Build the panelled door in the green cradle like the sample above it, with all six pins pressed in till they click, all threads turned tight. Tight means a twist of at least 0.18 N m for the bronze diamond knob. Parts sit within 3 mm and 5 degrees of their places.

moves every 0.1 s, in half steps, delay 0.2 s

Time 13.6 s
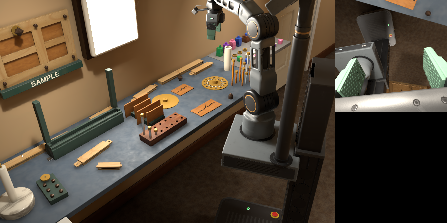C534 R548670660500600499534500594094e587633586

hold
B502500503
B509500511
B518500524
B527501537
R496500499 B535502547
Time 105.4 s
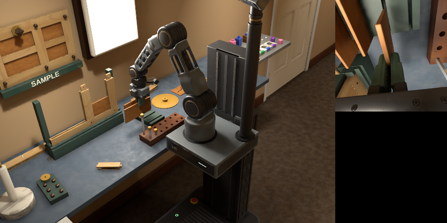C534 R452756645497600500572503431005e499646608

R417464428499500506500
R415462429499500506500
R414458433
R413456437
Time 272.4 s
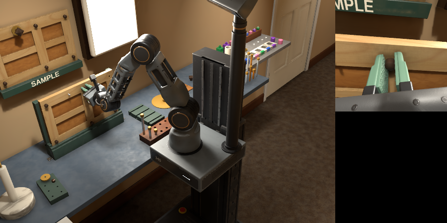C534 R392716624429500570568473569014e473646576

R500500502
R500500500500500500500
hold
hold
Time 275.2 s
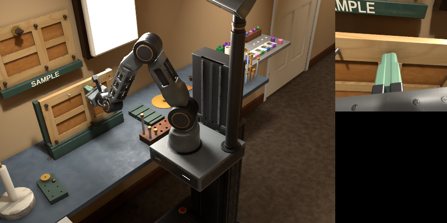C534 R395715621429499570568474568000e476644573

R480500521
R476500524
R476500524
R480502521
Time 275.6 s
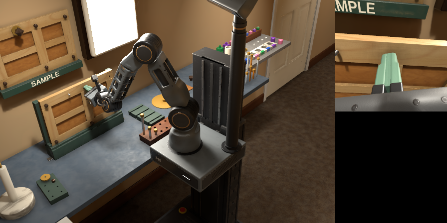C534 R394715621429499570568474569000e475645574

hold
hold
R488502513
R497502505
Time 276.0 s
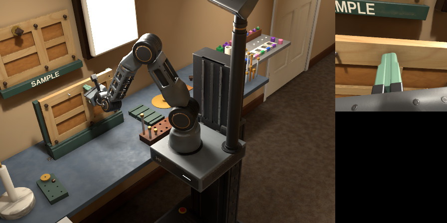C534 R393714622429499570568474569000e474645575

R514502487498500498500
R527502465497500495528
R525500429493496485500
R514502405488494474500
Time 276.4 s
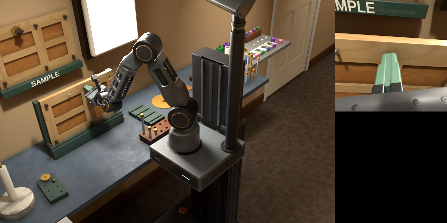C534 R395715621429500570568474569000e476644574

R497510400485494468500
R484520407483494467500
R471528414482492465500
R469532425482492465500
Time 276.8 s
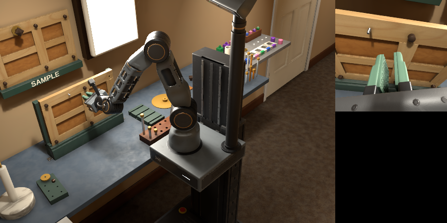C534 R396717599429523566559468574022e486640565

R469538431480494465500
R467540433480494465500
R468540437480494465500
R469542441479494468500
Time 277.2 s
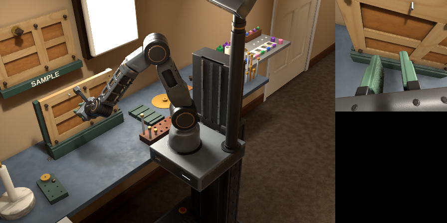C534 R390725584435549558546465581028e483641562

R467544444479494468500
R468544446479492468500
R470544445479492468500
R470546445479494468500
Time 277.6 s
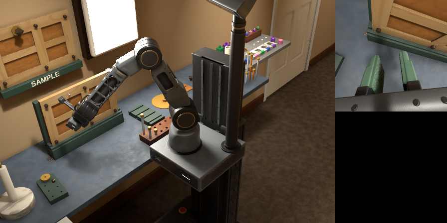C534 R383734572447571546535468588028e474645559

R468548446479494468500
R468548446477494468500
R469548443477494468500
R468550439477492470500
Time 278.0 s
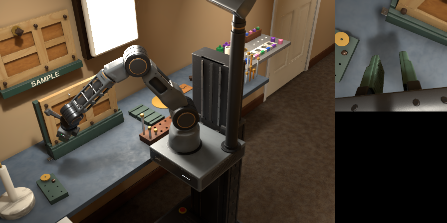C534 R376744560465588532524476594028e463652557

R467552435477492470500
R467556433475492471500
R469562431475492471500
R472568437478494472500
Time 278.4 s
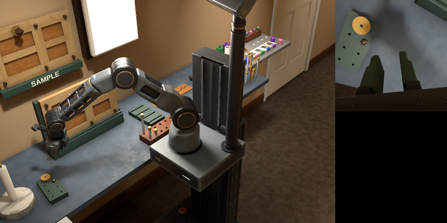C534 R370753548482597517516486598028e453661555

R482560455484496481500
R493546477489498488500
R499522494495498495500
R500508500
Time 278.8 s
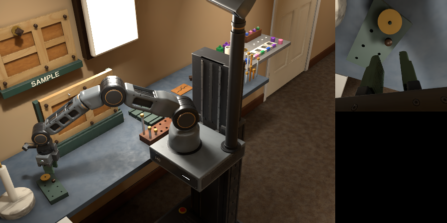C534 R365767536500600501511499599028e439680551

hold
hold
hold
hold
hold
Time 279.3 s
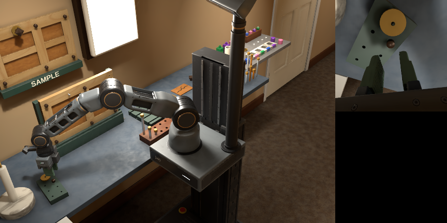C534 R365768536500600501510499599028e439681551

R500498502
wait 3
R500528500
R502552498498502500500
R500552498
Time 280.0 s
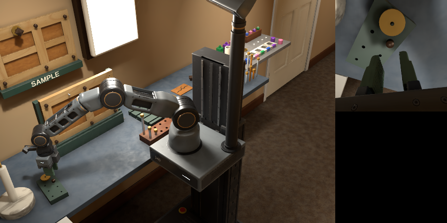C534 R365768537500600501510499599028e439680551

R500538500500500500500
R500532500
R500530500
R500518500
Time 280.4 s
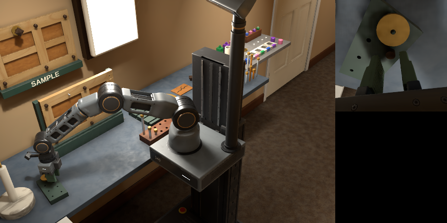C534 R365778536500600500511500599028e437686551

hold
hold
R500500500500500500472
hold
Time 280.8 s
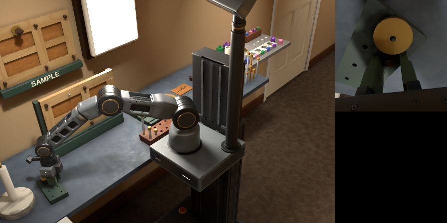C534 R365782536500600500511500599028e436688551

hold
hold
hold
hold
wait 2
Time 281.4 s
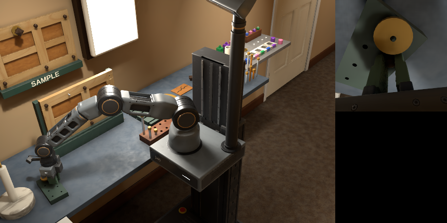C534 R365782536500600500511500599014e436688551

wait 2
R500482500
R500462502
R504438509508500507500
R508426519515500511500
R511432522515498513500
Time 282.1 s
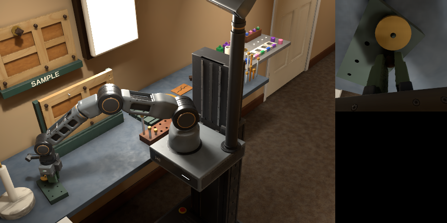C534 R365778537500600500511500599014e437686551

R511454524513498512500
R505480515
R501494506
R500500500502500500500
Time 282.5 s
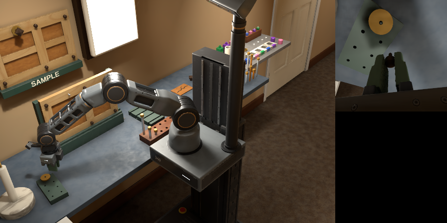C534 R367764542491599511510490599014e444672552

hold
hold
B499500500
B492500500
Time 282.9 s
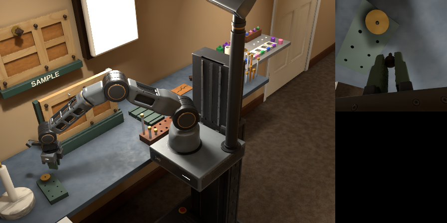C534 R367764542491599512510489599014e444672551

B480500500
B465500500
B453500500
B444500501
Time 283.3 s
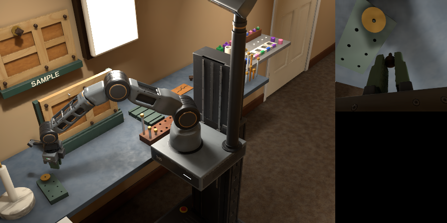C534 R370765544491599512510489599014e446673554

B440500501
B439500501
B442500501
B450500501
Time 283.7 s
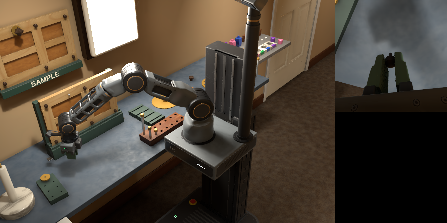C534 R388764562491599511510489599014e467673574

B460500501
B473500501
B488500501
hold
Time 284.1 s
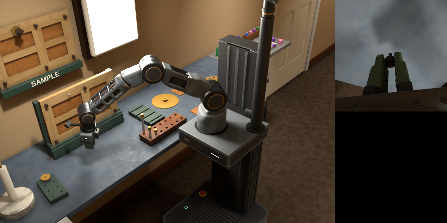C534 R403764576491599511510490599014e480672587

hold
hold
hold
hold
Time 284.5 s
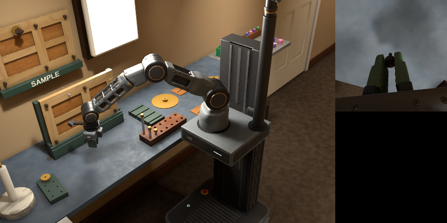C534 R404764576491599511510489599014e480673587

R506486511505500503500
R514470528510500510500
R522452546518498517500
R528442562525498521500
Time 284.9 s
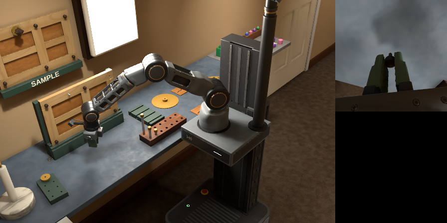C534 R404762578489598514510487599014e483669587

R529440565528498527500
R528446563528498527500
R527450560530498526500
R525452560530498526500
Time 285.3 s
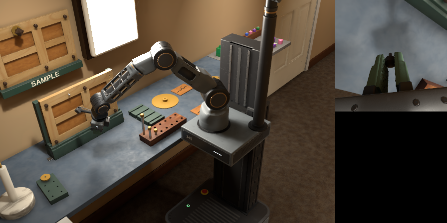C534 R410751591472591530511472595014e494656590

R525454558530500526500
R525454556530500526500
R525454556531498528500
R523456556531498528500
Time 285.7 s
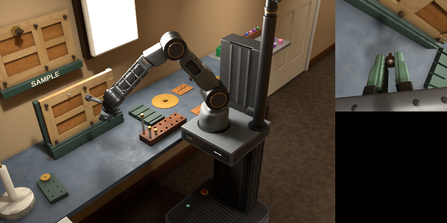C534 R415742602457578546516457589014e501650592

R522456555528498527500
R522456555530498526500
R523454558531498528500
R523454560529498529500
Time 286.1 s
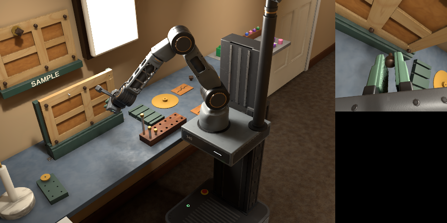C534 R420732613443556560525443578014e509646595

R522454563528498527500
R521454569530498526500
R515458579530498526500
R507466580528498527500
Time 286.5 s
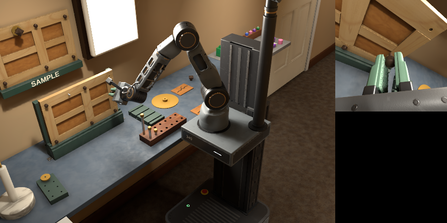C534 R426721628432526568538432563014e514643599

R494482567521500520500
R486498546513500514500
R489504523508500507500
hold
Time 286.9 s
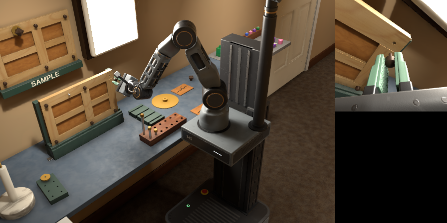C534 R427715642429504570548429552014e511644603

hold
hold
hold
hold
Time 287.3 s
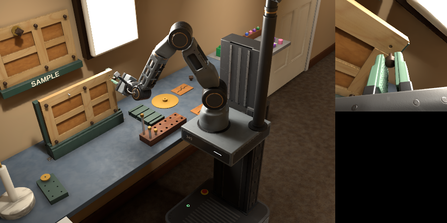C534 R425716645429500570550429550014e508646605

R488498511
R476498522500498500500
R476500524
R483500516
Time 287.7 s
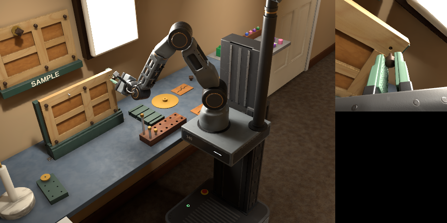C534 R424716647429500570550429550014e508646605

R492500508
hold
hold
R493498506
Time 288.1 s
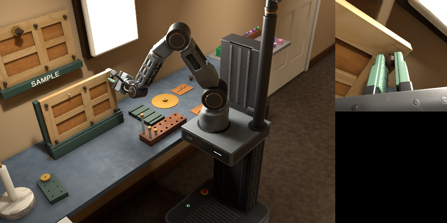C534 R421716650428500570549429551014e506647607

R488498511
R485500516
R485500516
R481500516
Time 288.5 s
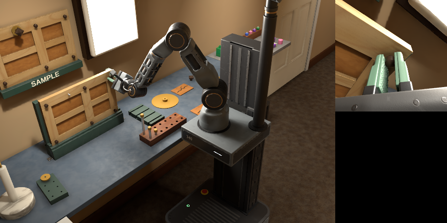C534 R419716651428500570549429551014e505648608

R478500521
hold
R483500516
hold
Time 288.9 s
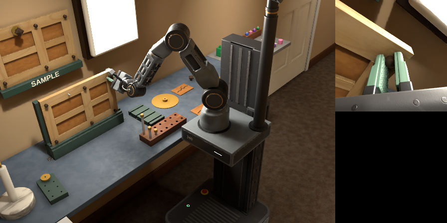C534 R419716652428500570549429550014e504648608

hold
R490500510
R498500502500500502511
hold
R498500500
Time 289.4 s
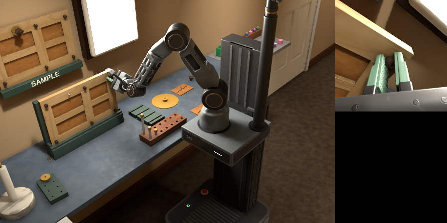C534 R419716652429499570550429550014e505648608

hold
hold
R498502500
hold
